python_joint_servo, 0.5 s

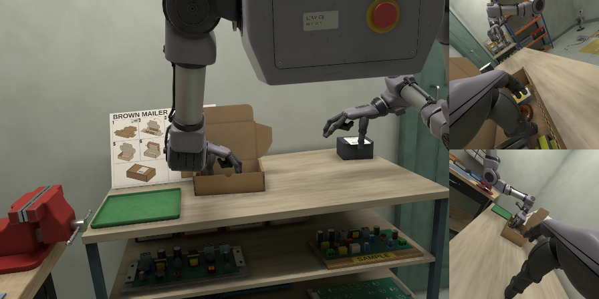R joints 11 23 106 83 -89 -60, 459 -191 998, 6 41 -91, 14 90 41, 96, tips 15 -12 123, 26 106 124, 5 106 126, -11 40 66, -27 38 60. L joints 20 10 84 58 -104 -76, 467 201 897, -10 -16 -98, -1 99 -16, 62, tips 15 -8 124, 24 -85 126, 5 -86 125, -11 -40 66, -27 -38 60. Torso joints 556. Base. Camera -587 179 1268, 97 2 -25, 0 -100 -8
right.servo_j([0.190, 0.402, 1.847, 1.444, -1.561, -1.054])
right.gripper.move(0.096)
right.move_thumb(0.015, -0.012, 0.123)
right.move_index(0.026, 0.106, 0.124)
right.move_middle(0.005, 0.106, 0.126)
right.move_ring(-0.011, 0.040, 0.066)
right.move_little(-0.027, 0.038, 0.060)
left.servo_j([0.345, 0.176, 1.466, 1.013, -1.823, -1.331])
left.gripper.move(0.062)
left.move_thumb(0.015, -0.008, 0.124)
left.move_index(0.024, -0.085, 0.126)
left.move_middle(0.005, -0.086, 0.125)
left.move_ring(-0.011, -0.040, 0.066)
left.move_little(-0.027, -0.038, 0.060)
torso.move(0.556)
base.move(0.000, 0.000, 0.000)

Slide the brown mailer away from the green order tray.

right.servo_j([0.190, 0.401, 1.846, 1.443, -1.561, -1.054])
right.move_thumb(0.016, -0.012, 0.123)
right.move_ring(-0.011, 0.040, 0.067)
right.move_little(-0.027, 0.037, 0.060)
left.servo_j([0.336, 0.230, 1.624, 1.080, -1.869, -1.255])
left.gripper.move(0.045)
left.move_thumb(0.015, -0.019, 0.124)
left.move_index(0.023, -0.075, 0.126)
left.move_middle(0.005, -0.076, 0.125)
left.move_ring(-0.012, -0.041, 0.065)
